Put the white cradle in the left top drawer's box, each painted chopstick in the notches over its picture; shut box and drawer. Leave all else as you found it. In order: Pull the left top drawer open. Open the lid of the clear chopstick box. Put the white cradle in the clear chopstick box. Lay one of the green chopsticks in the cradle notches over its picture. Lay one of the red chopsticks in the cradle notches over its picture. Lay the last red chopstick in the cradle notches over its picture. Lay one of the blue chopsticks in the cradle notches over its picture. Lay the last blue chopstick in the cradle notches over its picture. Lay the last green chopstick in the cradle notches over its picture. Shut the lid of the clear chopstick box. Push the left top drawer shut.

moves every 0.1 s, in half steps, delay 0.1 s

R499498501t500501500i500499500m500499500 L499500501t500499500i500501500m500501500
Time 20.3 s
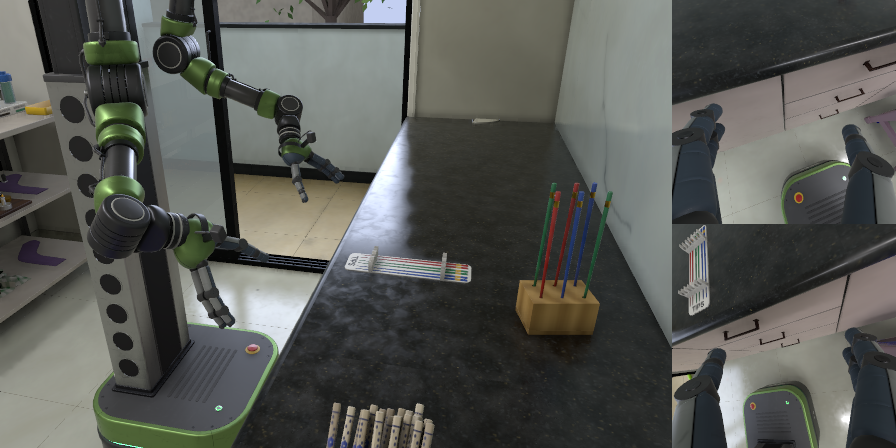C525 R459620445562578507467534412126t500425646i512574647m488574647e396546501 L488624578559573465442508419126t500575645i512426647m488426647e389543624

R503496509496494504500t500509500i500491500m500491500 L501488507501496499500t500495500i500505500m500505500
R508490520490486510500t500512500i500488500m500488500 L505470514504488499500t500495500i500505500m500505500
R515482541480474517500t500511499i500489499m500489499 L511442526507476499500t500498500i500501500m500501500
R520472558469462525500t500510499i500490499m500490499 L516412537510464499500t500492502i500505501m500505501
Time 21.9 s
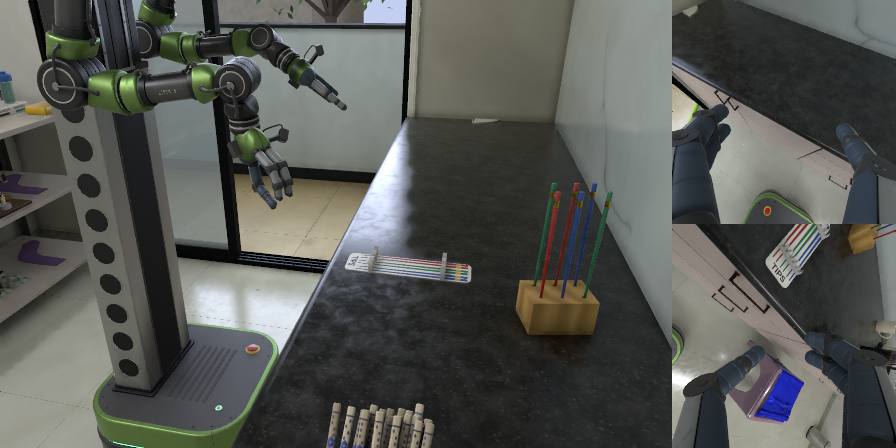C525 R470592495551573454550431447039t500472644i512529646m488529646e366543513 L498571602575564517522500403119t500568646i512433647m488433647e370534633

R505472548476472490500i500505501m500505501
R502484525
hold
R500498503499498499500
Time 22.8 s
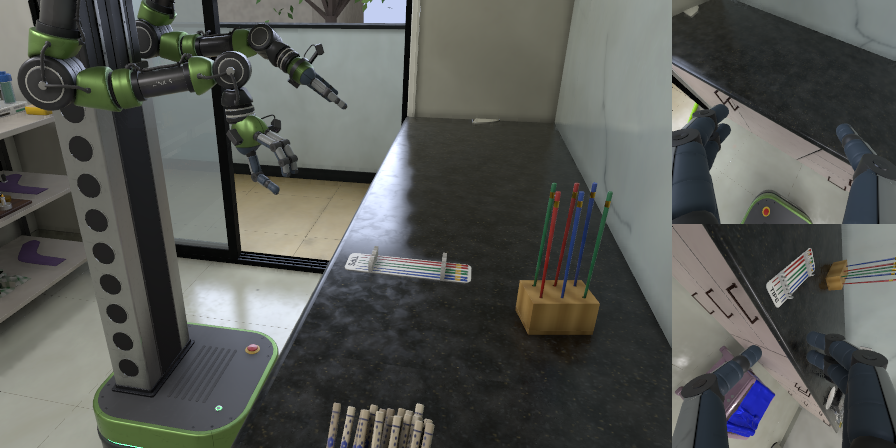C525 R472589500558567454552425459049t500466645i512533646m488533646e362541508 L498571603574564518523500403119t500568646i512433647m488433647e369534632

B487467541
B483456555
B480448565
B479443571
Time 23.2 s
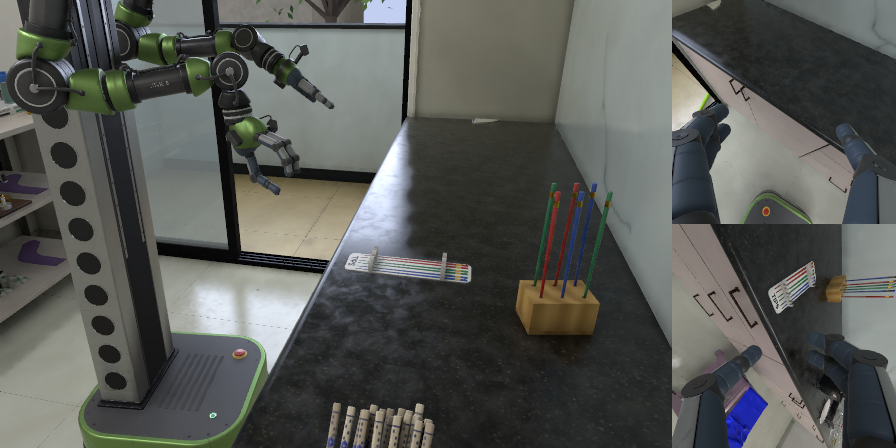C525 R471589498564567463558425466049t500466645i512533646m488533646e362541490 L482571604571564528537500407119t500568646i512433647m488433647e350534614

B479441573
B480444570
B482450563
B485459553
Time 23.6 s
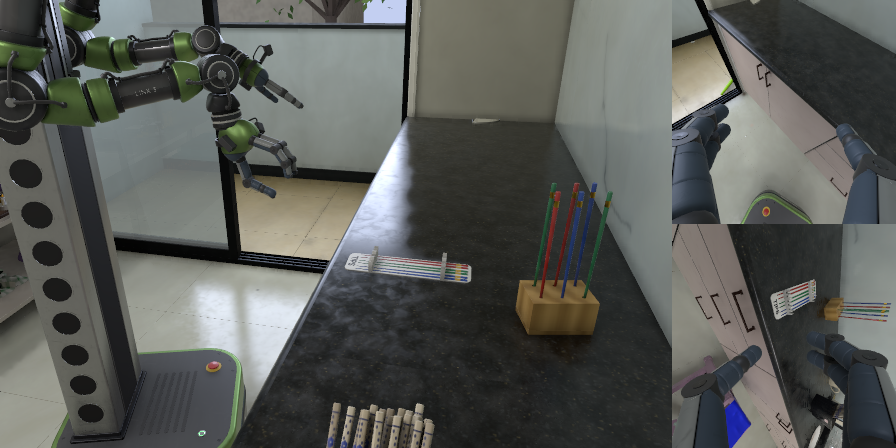C525 R471589494571567478563425480049t500466645i512533646m488533646e367541466 L459570599563564543557500418119t500568646i512433647m488433647e330534585

B489470539
B493483522
hold
hold
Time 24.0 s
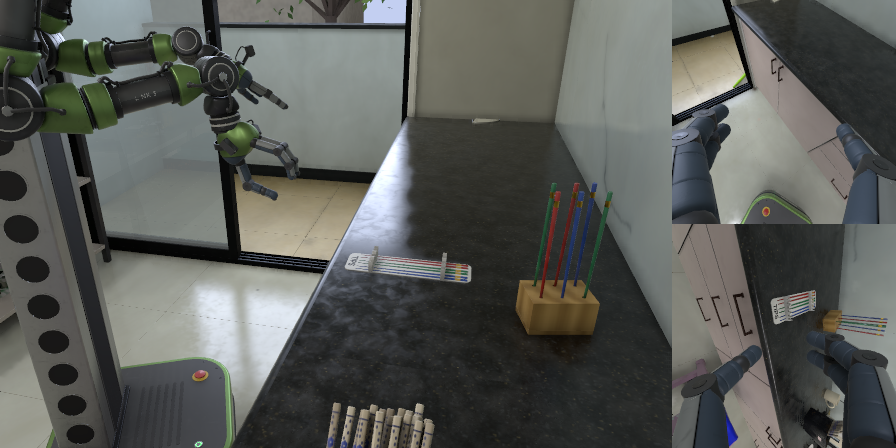C525 R472589494572567482565425483049t500466645i512533646m488533646e370541457 L454570598561564547561500421119t500568646i512433647m488433647e324534572

hold
hold
hold
hold
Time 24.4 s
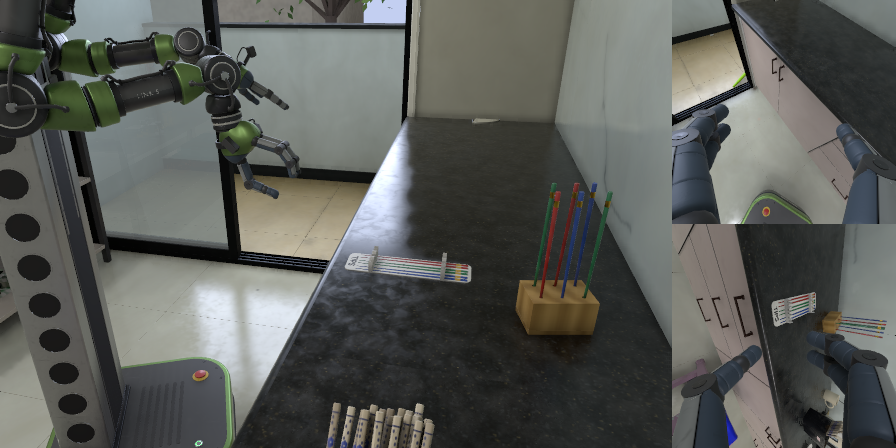C525 R472589495572567482565425484049t500466645i512533646m488533646e370541457 L454571600561564546561500421119t500568646i512433647m488433647e324534573

hold
hold
hold
hold
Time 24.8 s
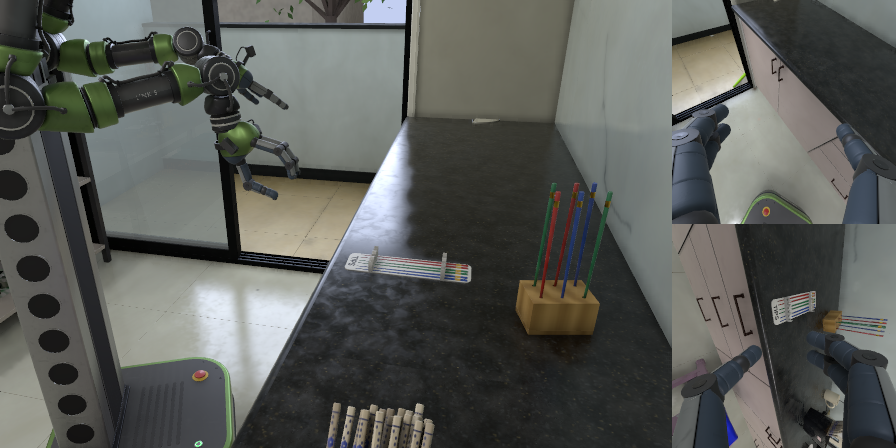C525 R472589494572567482565426483049t500466645i512533646m488533646e370541457 L454570599561564547561500421119t500568646i512433647m488433647e324534573

R501502502 L501502502
R500510500e500510500 L500508500e500510500
R499522498e500522500 L499520498e500522500
R499536498e500538500 L499536498e500538500
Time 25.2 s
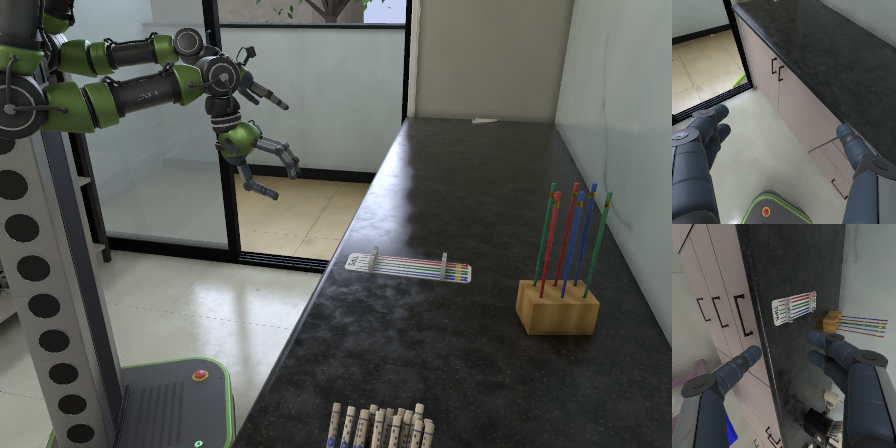C525 R472592494572567482565425483049t500466645i512533646m488533646e370543457 L454573599561564547561500421119t500568646i512433647m488433647e324535573

R499548498e500548500 L499550498e500548500
R500560500e500554500 L498562501e500554500
R498566501e500556500 L498566501e500556500
R498564501e500556500 L498564501e500556500
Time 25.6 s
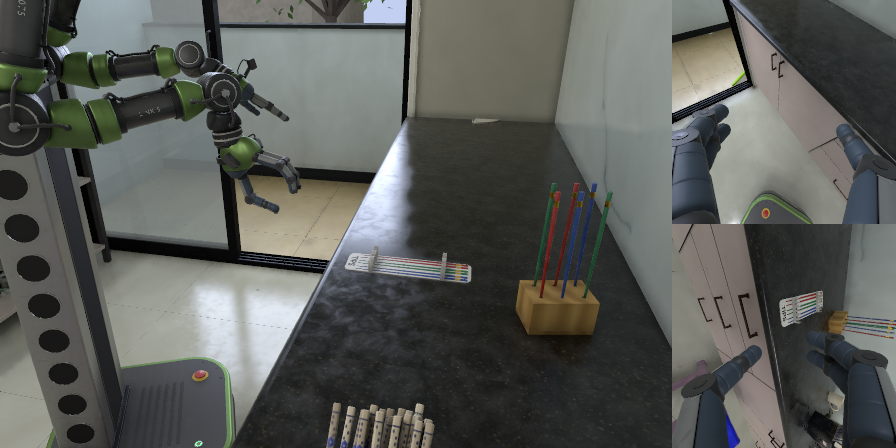C525 R472600494572567482565425483049t500466645i512533646m488533646e370551457 L454581599561564547561500421119t500568646i512433647m488433647e324543573

R498558501e500556500 L500558500e500556500
R500556500e500556500 L500556500e500556500
R500556500e500556500 L500556500e500556500
R500556500e500556500 L500556500e500556500
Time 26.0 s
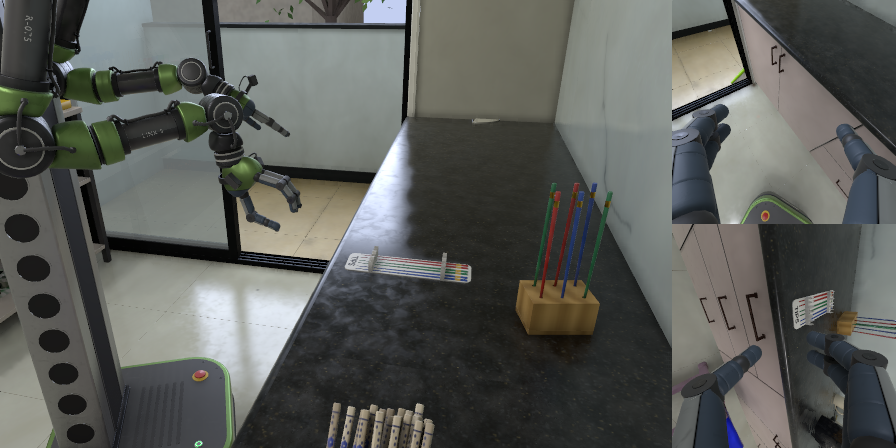C525 R472610494572567482565425483049t500466645i512533646m488533646e370560457 L454591599561564547561500421119t500568646i512433647m488433647e324552573

R500552500e500556500 L500552500e500556500
R500552500e500556500 L500552500e500556500
R500552500e500556500 L500552500e500556500
R500556500e500556500 L498556501e500556500
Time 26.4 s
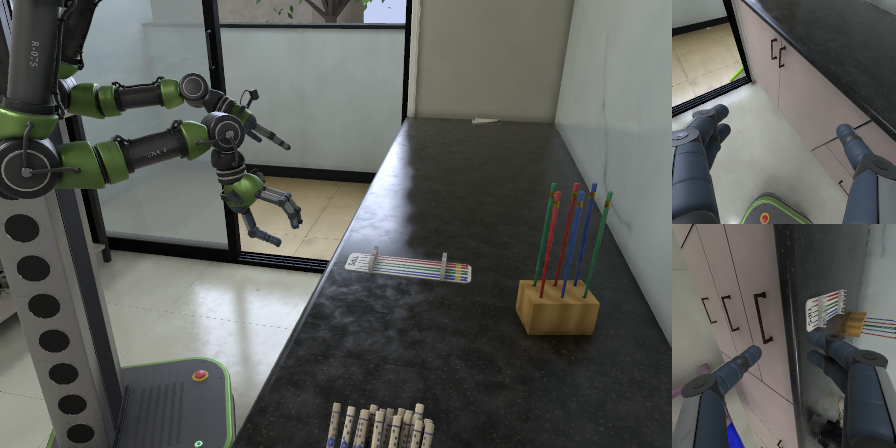C525 R472618494572567482565425483049t500466645i512533646m488533646e370569457 L454600599561564547561500421119t500568646i512433647m488433647e324561573

R498556501e500556500 L498556501e500556500
R498558501e500556500 L497558499e500556500
R498556501e500556500 L499556498e500556500
R499554498e500556500 L499554498e500556500
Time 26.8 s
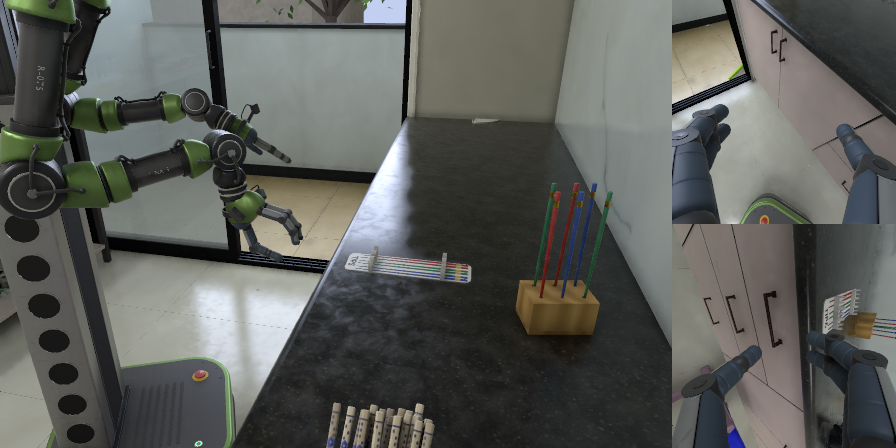C525 R472628495572567482565425483049t500466645i512533646m488533646e370578457 L454609599561564547561500421119t500568646i512433647m488433647e324570573

R499550498e500556500 L500550500e500556500
R499542498e500556500 L500542500e500556500
R500532500e500544500 L500530500e500544500
hold
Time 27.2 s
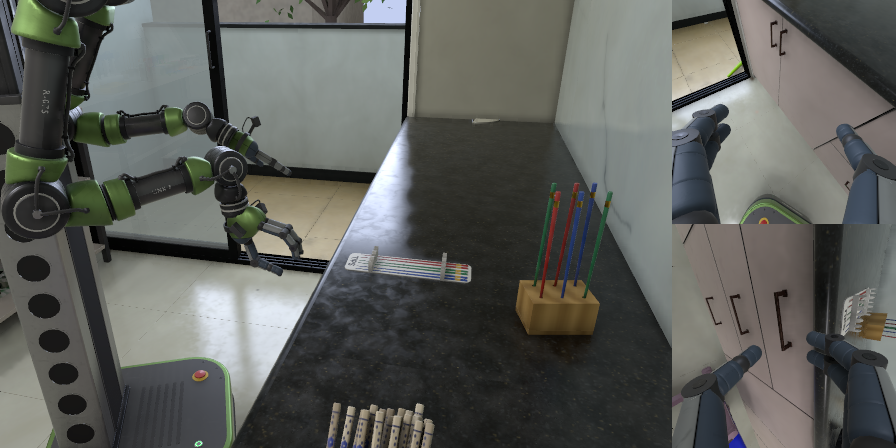C525 R472636494572567482565426483049t500466645i512533646m488533646e370587457 L454617599561564547561500421119t500568646i512433647m488433647e324579573

L500506500
hold
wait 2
Rt500501500i500499500m500499500
R509508497501500502500t500509500i500491500m500491500
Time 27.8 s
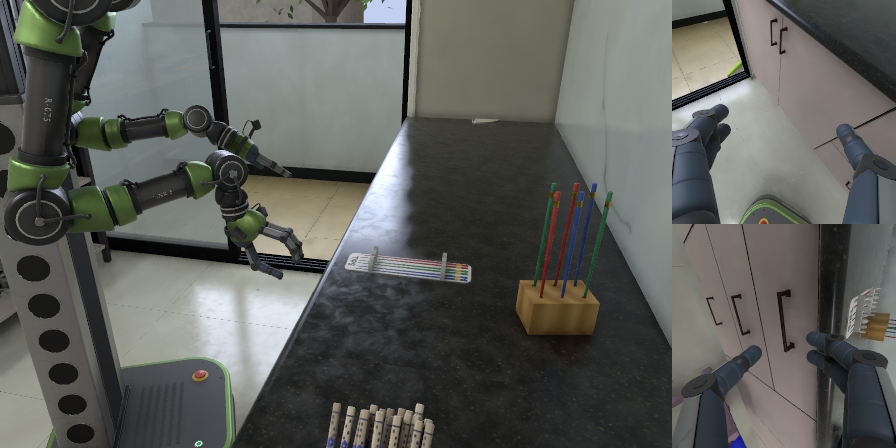C525 R472636494572567482565426483049t500466645i512533646m488533646e370588457 L454617599561564547561500421119t500568646i512433647m488433647e324580573

R520518491501500504500t500512500i500488500m500488500
R537534485503498508500t500512500i500488500m500488500
R550546480502498512500t500503499i500498499m500498499
R560554477503498514500t500510497i500492498m500492498
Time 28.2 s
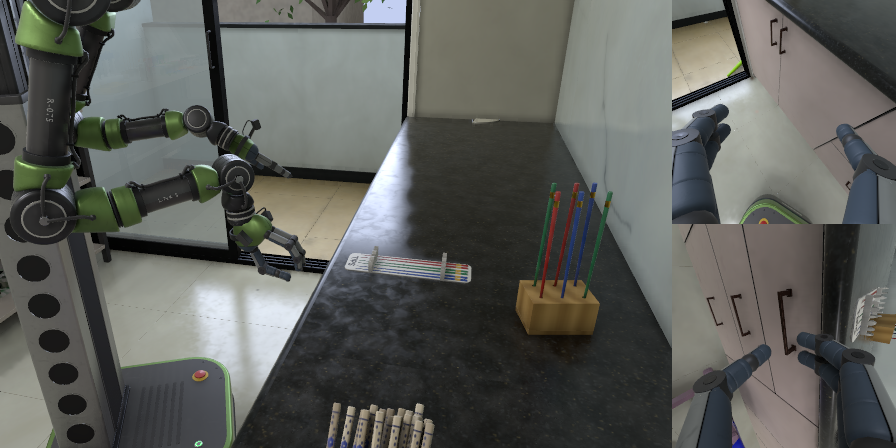C525 R478642492569570483568429483026t500478645i512521646m488521646e372590462 L454617599561564547561500421119t500568646i512433647m488433647e324580573

R565558475503498516500t500502500i500499500m500499500
R563558475503498516500t500509497i500493498m500493498
R560556477503498514500t500499501i500500501m500500501
R551550482502498512500t500504499i500497500m500497500
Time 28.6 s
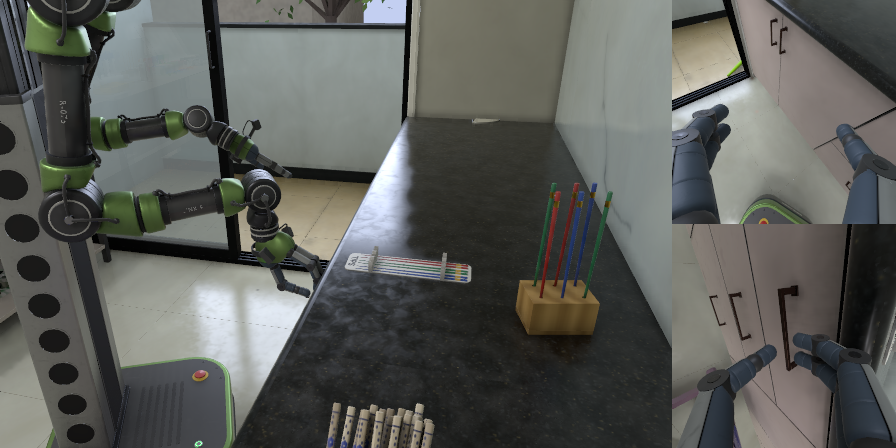C525 R488651488563576485574435483015t500484644i512517645m488517645e382592469 L454617599561564547561500421119t500568646i512433647m488433647e324580573

R541544485t500510497i500492498m500492498
R535538490502500506500t500500501i500499500m500499500
R529532492501500504500t500494503i500503502m500503502
R518522496501500504500i500505502m500505502
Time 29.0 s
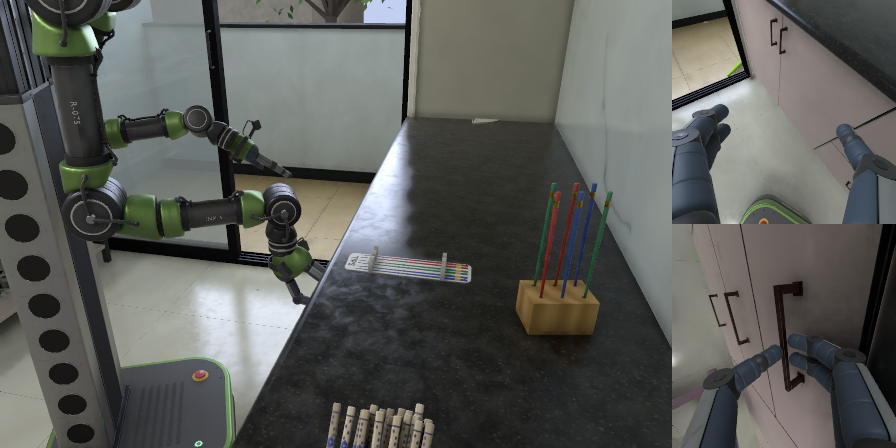C525 R494657487561578486576438482011t500486644i512515646m488515646e390593472 L454617599561564547561500421119t500568646i512433647m488433647e324580573

Rt500495501
hold
hold
Ri500502501m500503501
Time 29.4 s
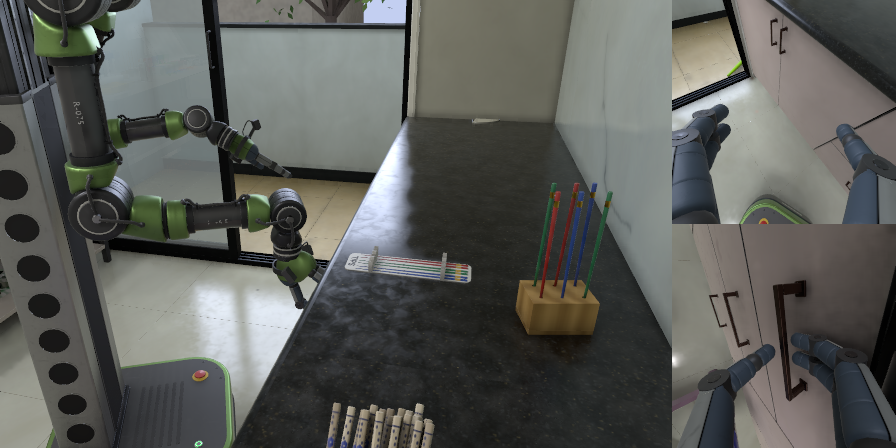C525 R494659487560579486577438482018t500481645i512516646m488516646e391593472 L454617599561564547561500421119t500568646i512433647m488433647e324580573

Ri500503501
Rt500504500i500496500m500496500
Rm500496500
Rt500504500i500495500m500495500
Rt500504500i500495500m500495500
Rt500504500i500496500m500495500
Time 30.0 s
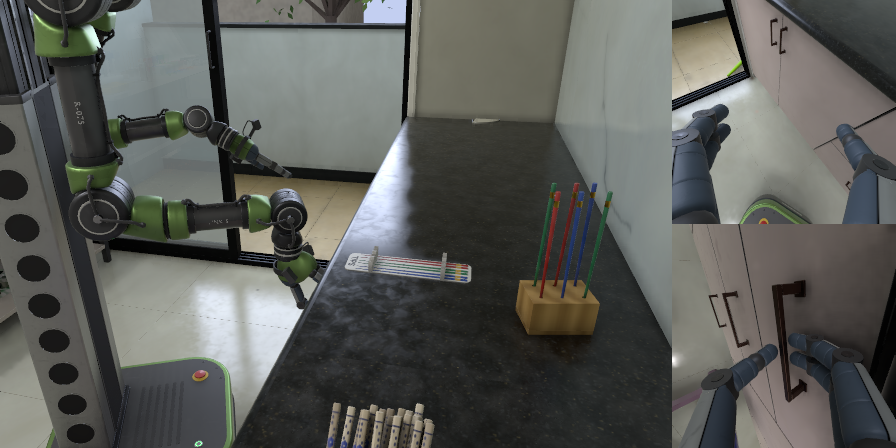C525 R495659486560579486577438482008t500486645i512511647m488511646e391593472 L454617599561564547561500421119t500568646i512433647m488433647e324580573

Rt500504500i500495500m500495500
Rt500505500i500495500m500495500
Rt500505500i500495500m500496500
Rt500505497i500497498m500496498
